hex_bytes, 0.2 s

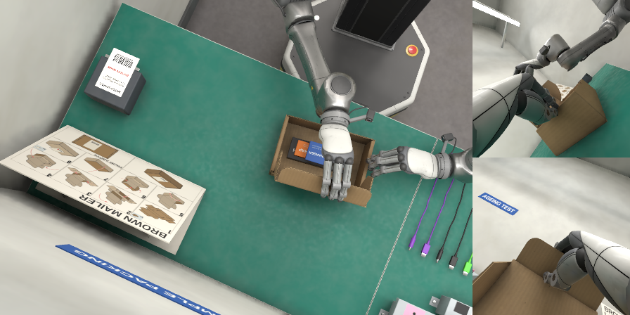R 216 1168 82, -11 42 -90, -5 -91 -42, 17, tips 16 35 133, 25 70 135, 6 67 134, -11 65 132. L 347 1332 164, -79 60 -13, 61 77 -18, 0, tips 18 -49 133, 25 -61 137, 6 -56 135, -11 -51 132. Base. Camera 1414, 0 99 14, 100 0 0

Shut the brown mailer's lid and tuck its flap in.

83D7E668E800800800FFF800800800800800800800800800800800800800800800800800800FFF800800800800800800800800800800800800800800800
